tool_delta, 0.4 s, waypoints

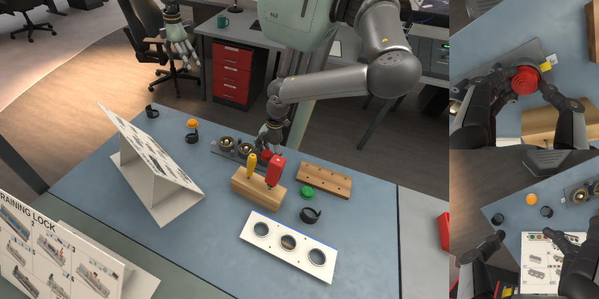R -179 442 899, 0 100 -1, 72 0 -69, 65, tips 0 -42 145, 23 102 129, 0 40 147, -23 102 129. L 188 699 639, -1 100 1, 56 1 -83, 46, tips 0 32 144, 23 -20 146, 0 -31 146, -23 -19 146. Base. Camera 759, 2 73 68, 100 -2 0

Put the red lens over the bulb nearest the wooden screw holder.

R500500500500500500499t500500500i500500500m500500500r500500500 L501505474500500498518t500509500i500482500m500492500r500481500 B500500500
